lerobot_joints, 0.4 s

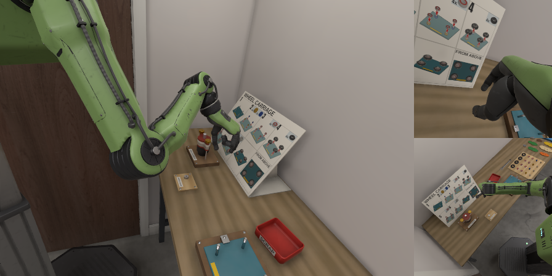R joints -3 35 120 -103 71, 409 -384 174, 0 0 -100, 43 -90 0, 20, tips 15 22 124, 15 72 125, 6 43 74, -10 40 66. Torso joints 883. Base. Camera -144 -656 533, 75 46 -47, 58 -81 12
{"j1.pos": -3.0, "j2.pos": 34.8, "j3.pos": 120.4, "j4.pos": -102.7, "j5.pos": 70.9, "grip.pos": 21, "thumb_x.pos": 15.2, "thumb_y.pos": 22.3, "thumb_z.pos": 124.1, "index_x.pos": 15.3, "index_y.pos": 71.5, "index_z.pos": 125.0, "middle_x.pos": 6.1, "middle_y.pos": 43.2, "middle_z.pos": 74.1, "ring_x.pos": -10.1, "ring_y.pos": 40.0, "ring_z.pos": 66.0, "t1.pos": 882.7, "forward.pos": 0.0, "left.pos": 0.0, "turn_left.pos": 0.0}

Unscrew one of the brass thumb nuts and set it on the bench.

{"j1.pos": -3.2, "j2.pos": 34.9, "j3.pos": 120.5, "j4.pos": -102.6, "j5.pos": 71.1, "grip.pos": 21, "thumb_x.pos": 15.3, "thumb_y.pos": 22.3, "thumb_z.pos": 124.2, "index_x.pos": 15.1, "index_y.pos": 71.7, "index_z.pos": 125.0, "middle_x.pos": 6.0, "middle_y.pos": 43.2, "middle_z.pos": 74.2, "ring_x.pos": -10.1, "ring_y.pos": 40.0, "ring_z.pos": 66.1, "t1.pos": 882.7, "forward.pos": 0.0, "left.pos": 0.0, "turn_left.pos": 8.5}
